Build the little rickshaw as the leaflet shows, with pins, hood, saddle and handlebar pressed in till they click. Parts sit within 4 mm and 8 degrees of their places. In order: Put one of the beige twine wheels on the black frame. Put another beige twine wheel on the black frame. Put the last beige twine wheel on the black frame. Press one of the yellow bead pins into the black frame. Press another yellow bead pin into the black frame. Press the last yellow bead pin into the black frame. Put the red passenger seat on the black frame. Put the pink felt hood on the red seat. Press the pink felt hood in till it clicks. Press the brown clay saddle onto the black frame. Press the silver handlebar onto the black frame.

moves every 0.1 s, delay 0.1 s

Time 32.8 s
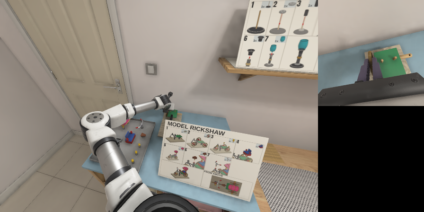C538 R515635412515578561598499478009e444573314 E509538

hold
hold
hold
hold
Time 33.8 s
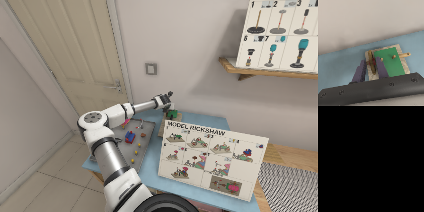C538 R515633410515578561598499478027e443571313 E509538

R477488476499491499500
R468492472499485499500
R463495471499482499500
R461497471498481499500
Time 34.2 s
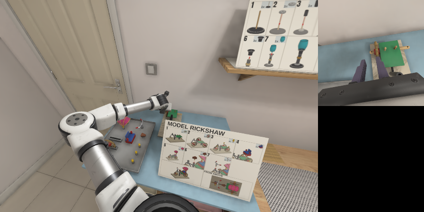C538 R506627401508578562599498490027e436565305 E509538

R461498472498480499500
R462498472498480500500
R463498472498481500500
R463498473498481500500e490490479
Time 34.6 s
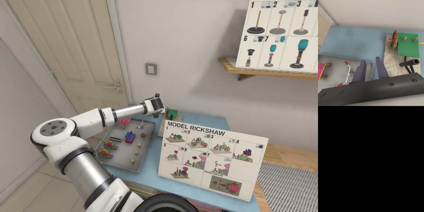C538 R490626388492579560598497518027e429563295 E509538

R464499473499480501500e491491481
R466500473499480501500e493491483
R467500473499480501500
R467500474499480501500
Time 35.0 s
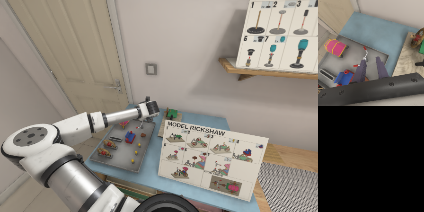C538 R476625377475580554590498544027e425559286 E509538

R469500474500480501500
R470500474500480502500
R469501473500480502500
R470501473500481501500
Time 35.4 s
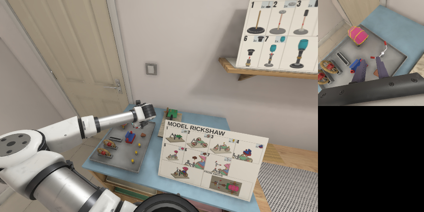C538 R462625366460580545574499568027e422557280 E509538

R469501473500481501500
R469500473500480501500
R469501473500480502500
R469501473500480501500
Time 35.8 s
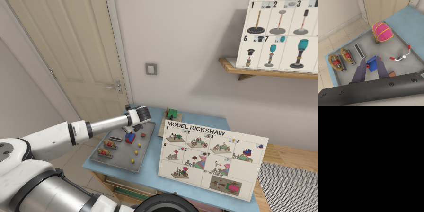C538 R450625354448579532552500585027e420557273 E509538

R469503472500481501500e496497483
R468504473500483501500
R473505480500488501500
R481505488500493500500
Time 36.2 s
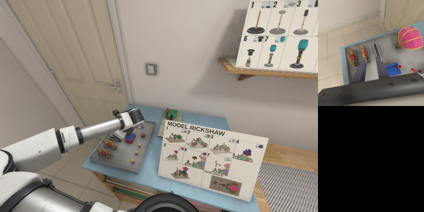C538 R437627343440578517527500596027e418556265 E509538

R490504495
hold
hold
hold
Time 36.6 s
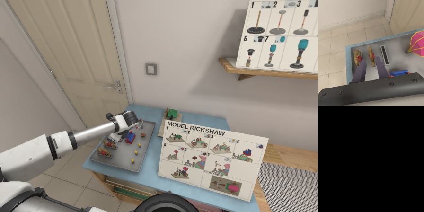C538 R432628339439578513521500598027e417557262 E509538

R496505501
R491512502
R485519504
R482522505
R484520504
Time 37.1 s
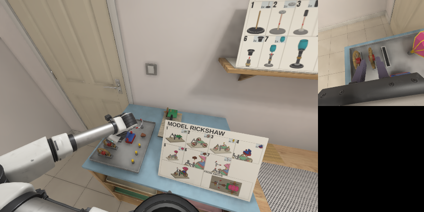C538 R428632340439578513521500598027e417559262 E509538

R489514502
R495506501
hold
R500500500
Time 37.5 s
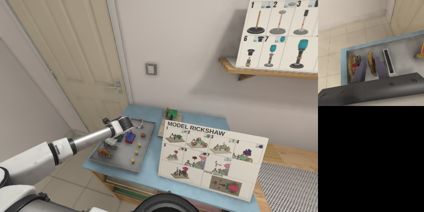C538 R423639341439578513521500598027e416563261 E509538

R500500500499500500473
hold
hold
hold
hold
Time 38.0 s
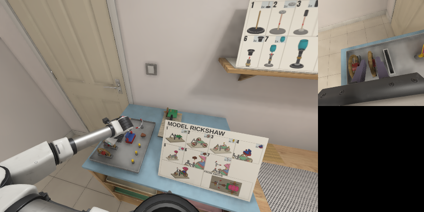C538 R423639341439578513521501598027e416562261 E509538

hold
hold
hold
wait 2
R500492500
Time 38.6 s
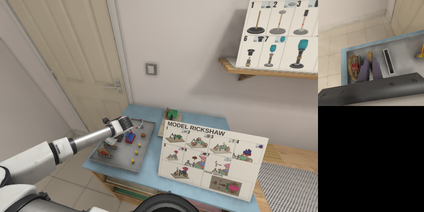C538 R423639341439578513521501598009e416562261 E509538

R501482500
R503471501500501500500
R507465503500502500500
R519462510500507500500
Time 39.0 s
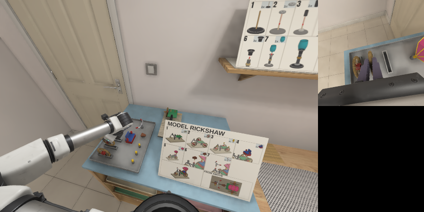C538 R424630342439578513523501597009e417559260 E509538

R534464517500512500500
R545469521500516500500
R549475523500518500500
R551480524500519500500
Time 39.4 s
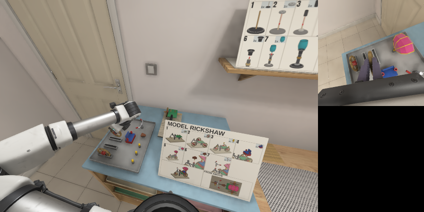C538 R439616349442578524540501592009e419551264 E509538

R552483525500518500500e506506529
R553486525500518500500e506512532
R554488525500518499500
R554489526501519499500
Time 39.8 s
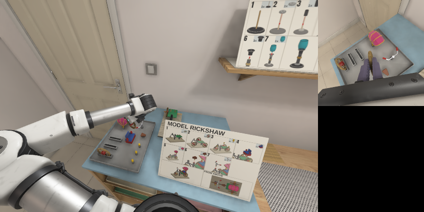C538 R460609359451578538562501578009e423552275 E509538

R555490526501519500500
R555492525500519500500
R556494525500518500500
R555495525500518499500
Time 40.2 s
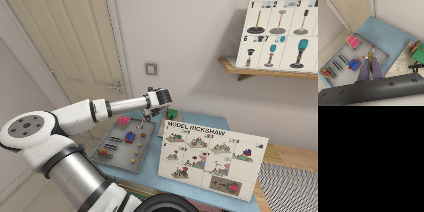C538 R483605370463578550581501559009e429551290 E509538

R555496525501519499500
R555498525501519499500
R556500525500519500500
R556501525500519500500
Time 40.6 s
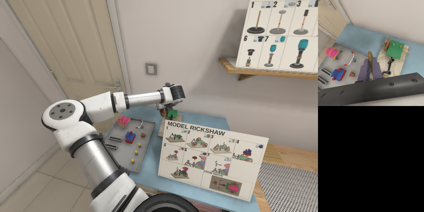C538 R506604381478578558594500535009e439552303 E509538

R555503525500519500500
R554505525501518499500
R554509525501518499500
R553514525501519499500
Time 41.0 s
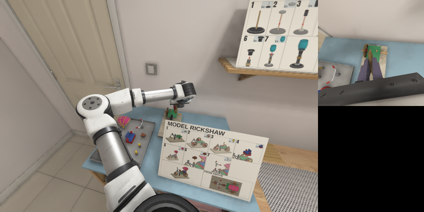C538 R529606391494578562600500510009e450555315 E509538

R551519524500519500500
R543528523500517500500
R533537520501514499500
R515546514501509499500
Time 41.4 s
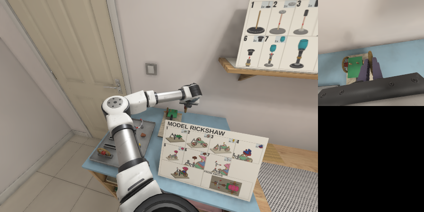C538 R548615402510579561599500484009e462563325 E509538

R499549508500505500500
R492540504
R493527502
R496513500
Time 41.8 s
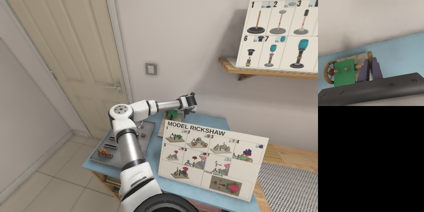C538 R549633405514578560597499478009e463574327 E509538

R498504500
hold
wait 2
R497501501
R495502502501499500500
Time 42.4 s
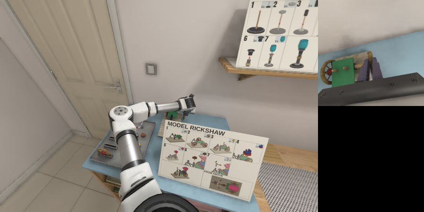C538 R549635405514578561598499478009e463576327 E509538

R493502503
R493501502
R490500503
R488500503e493496496
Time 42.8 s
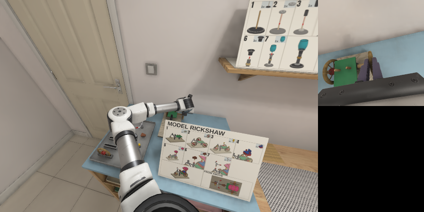C538 R546635406514578561598499479009e460576326 E509538

R485500504
R485500504
R486500503
R488500503
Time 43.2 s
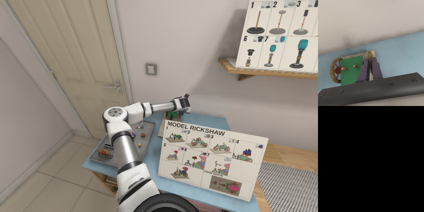C538 R541635407514578561598500479009e458575324 E509538

R493500502
hold
hold
R500500500500500500511
hold
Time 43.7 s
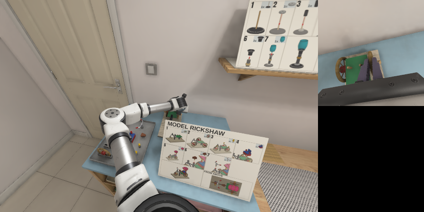C538 R538635408514578561598499479009e456575323 E509538

hold
hold
hold
hold
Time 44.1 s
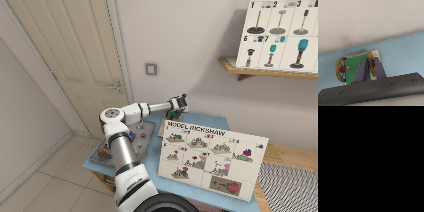C538 R538635408514578561598499479020e456575323 E509538

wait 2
R499494495500500500507
R497487489
R494480486500499500500
R490477485500498500500
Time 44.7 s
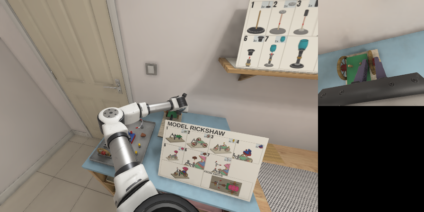C538 R537633405514578561598499479020e454574322 E509538

R478477481499493499500
R464479477499487499500
R454482475498483499500e475483476
R451486475497481499500e476484475
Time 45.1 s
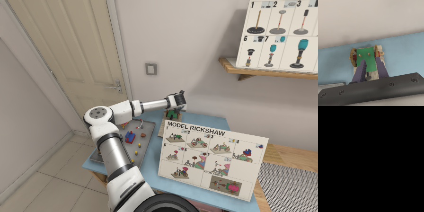C538 R528624398508578562599498488027e447568316 E509538

R450490475497480498500e477487474
R449492475497479498500
R450495473497479499500
R452497471497480500500
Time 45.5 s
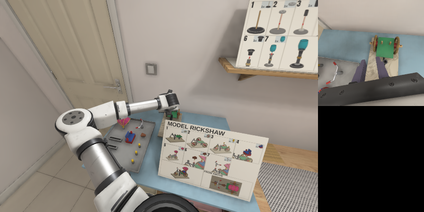C538 R508618387493580560599496516027e436562304 E509538

R454501469498480500500
R455503468498479500500
R456505466498479501500
R458506465498480501500
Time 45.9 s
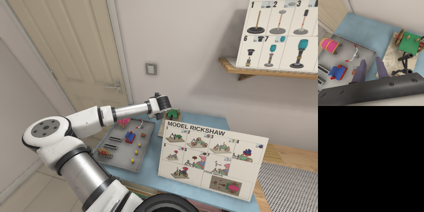C538 R489618374477582553590496544027e429560293 E509538

R459508463499480501500
R460510463499479502500
R461511463499479502500
R462512463500480502500e492497475
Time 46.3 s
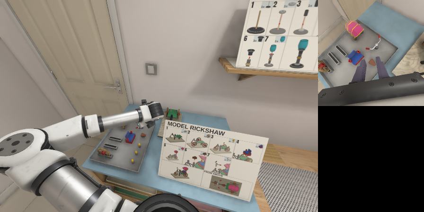C538 R472621359462582543574498568027e423559281 E509538

R462512463500480502500
R462512463500480502500
R462513463500480502500
R461514463501480502500
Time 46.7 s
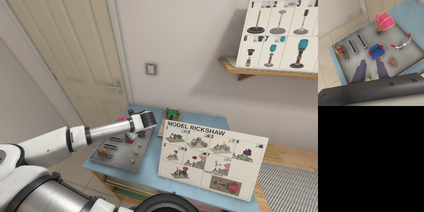C538 R457626343449581531551500586027e419559270 E509538

R461513464501481502500
R463513467500483501500
R470511476500489501500
R479509486500494500500
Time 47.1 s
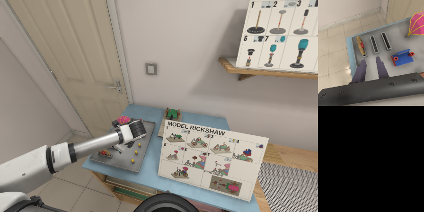C538 R441631328441579517527500596027e415561256 E509538

R490506494
hold
R500500500
hold
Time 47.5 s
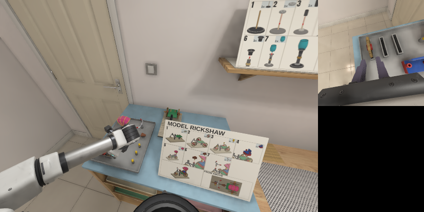C538 R436634324440579514522500598027e415562251 E509538

R499500500
R496505501
R491511503
R486518504499500501500
R482522504
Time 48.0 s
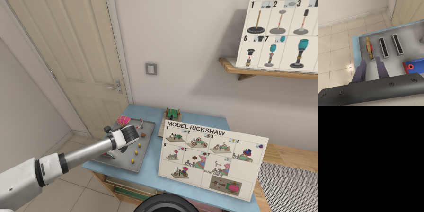C538 R434636325440579514522500598027e415563250 E509538

R485519504
R490513502
R495506501
R498502500
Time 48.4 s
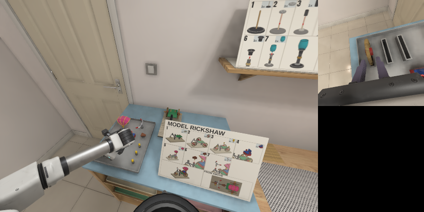C538 R428643326440579513522501598027e414566250 E509538

hold
R501500500500500500473
hold
hold
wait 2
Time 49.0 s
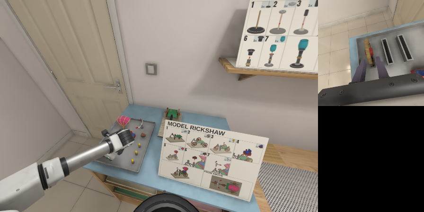C538 R428644326440579513522501598027e414567250 E509538

hold
hold
hold
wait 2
R500492500
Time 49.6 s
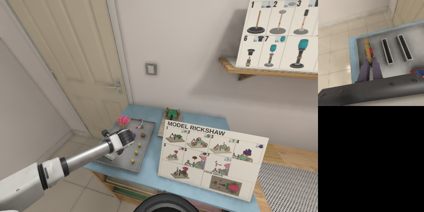C538 R428644326440579513522501598009e414567250 E509538

R500483500
R502476501
R507474502499501499500
R520473508497505498500
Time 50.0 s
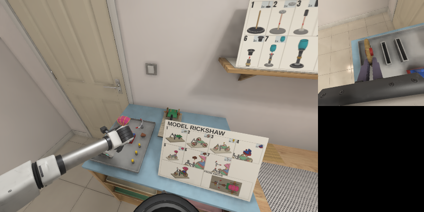C538 R428637326440579513522501598009e414564249 E509538

R532474514495510497500
R540474519493514496500
R542473521492516494500
R542473521492516493500
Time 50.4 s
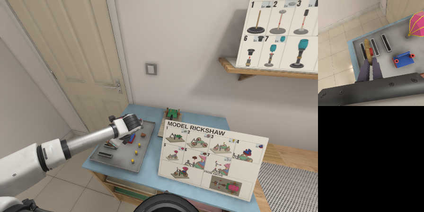C538 R442626332446583515537507593009e416558255 E509538

R542474521492516492500
R543477521492517492500
R543478520492517492500
R542479518492517493500
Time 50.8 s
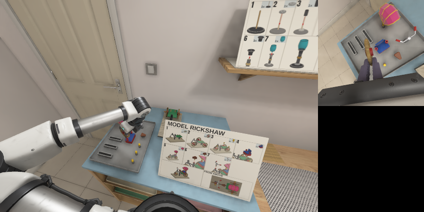C538 R459615341460590517559511580009e419553267 E509538

R542481517492517493500
R542483516493517492500
R543485515494517492500
R543488513494517493500
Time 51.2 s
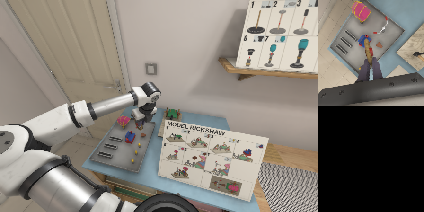C538 R477607348474595515578512562009e424552279 E509538

R544490511494517493500
R544493510494518494500
R544495510495518494500
R545498509496519494500
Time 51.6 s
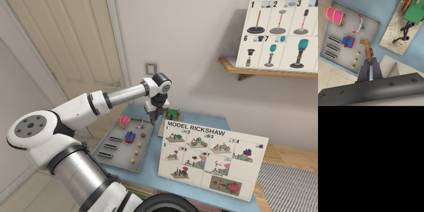C538 R495603353486598511592509539009e430552292 E509538

R546501509496519495500
R546505508496519496500
R546509509495519496500
R544516510495519497500
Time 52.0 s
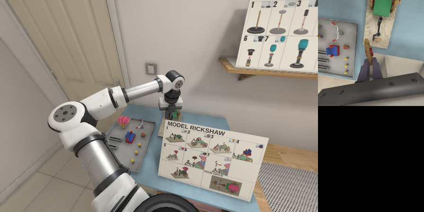C538 R514604357496600507599503512009e439555305 E509538

R540525510496519497500e526523530
R531536508496518497500e519528523
R519546507496516498500
R505551505498511499500
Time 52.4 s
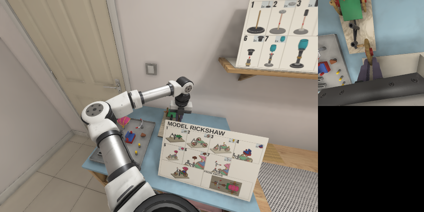C538 R529616361501600500599499485009e449563317 E509538

R496551503500506500500
R492540502
R494526501500500500500
R497512500
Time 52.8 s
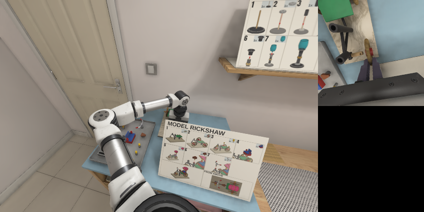C538 R528635362501600499597499478009e450573318 E509538

hold
hold
hold
R497499501
R493499502500500501500
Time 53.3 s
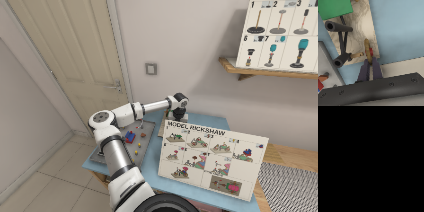C538 R527637362501600499598499478009e449575318 E509538

R490499503
R489499503
R485500503
R482500504
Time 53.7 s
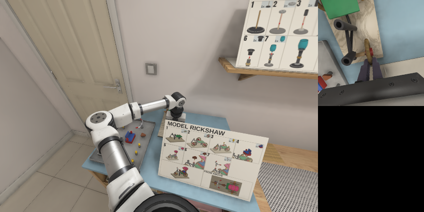C538 R523636364501600499598499478009e447574317 E509538

R482500504
R485500503
R492500502
R497500501
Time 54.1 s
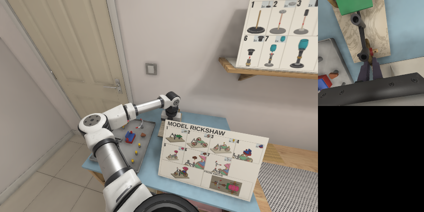C538 R516636365501600499598499478009e443574314 E509538

hold
hold
R500500500500500500511
hold
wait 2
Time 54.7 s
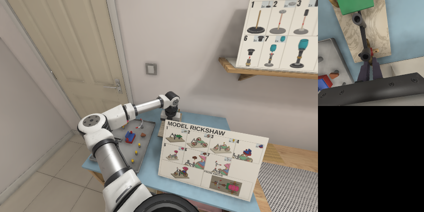C538 R516636365501600499598499478015e443574313 E509538

hold
hold
hold
R500492500500500500509
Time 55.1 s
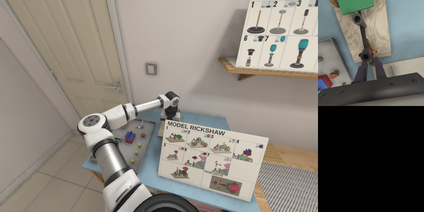C538 R516636365501600499598499478020e443574313 E509538

R499484500
R496480499500501500500
R492481496500503499500
R485488493501508497500
